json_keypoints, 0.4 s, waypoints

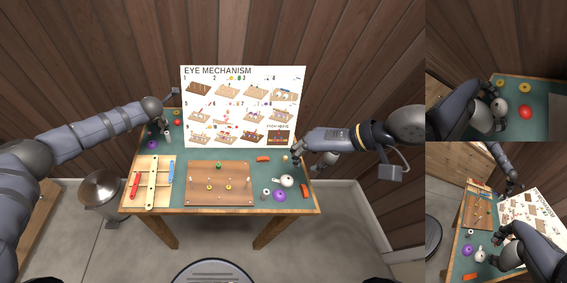R 389 -248 1033, 0 0 -100, 49 87 0, 24, tips 15 27 124, 23 66 126, 7 66 125, -10 40 66, -22 39 60. L 683 214 888, 17 -19 -97, -73 -69 0, 51, tips 15 -14 124, 24 -80 125, 7 -80 125, -10 -40 66, -21 -39 60. Base. Head 0 52. Camera 126 0 1471, 61 0 -79, 0 -100 0
{"right": {"points": [388.6, -248.6, 1153.5, 378.0, -267.6, 1033.5, 399.7, -229.4, 1033.5], "thumb": [15.1, 27.4, 124.2], "index": [23.4, 66.2, 125.7], "middle": [6.6, 66.5, 125.4], "ring": [-9.6, 39.9, 65.8], "little": [-21.5, 39.4, 59.5]}, "left": {"points": [662.4, 236.1, 1004.2, 657.0, 189.3, 888.2, 709.0, 238.2, 888.0], "thumb": [14.8, -13.6, 124.1], "index": [23.5, -80.0, 125.2], "middle": [6.6, -79.8, 125.3], "ring": [-9.6, -39.8, 66.3], "little": [-21.5, -38.9, 59.5]}, "base": [0.0, 0.0, 0.000], "head": [0.001, 0.909]}

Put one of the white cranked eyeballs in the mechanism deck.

{"right": {"points": [388.3, -248.7, 1153.5, 377.7, -267.7, 1033.5, 399.3, -229.5, 1033.6], "thumb": [14.5, 26.6, 124.2], "index": [23.4, 65.7, 125.6], "middle": [6.6, 66.8, 125.3], "ring": [-9.6, 39.8, 65.8], "little": [-21.5, 39.5, 59.3]}, "left": {"points": [661.7, 235.8, 1001.6, 658.5, 191.1, 885.5, 706.3, 236.1, 885.5], "thumb": [14.8, -18.6, 124.1], "index": [23.5, -76.0, 125.2], "middle": [6.6, -75.8, 125.3], "ring": [-9.6, -39.9, 66.4], "little": [-20.6, -38.7, 59.3]}, "head": [0.000, 0.907]}
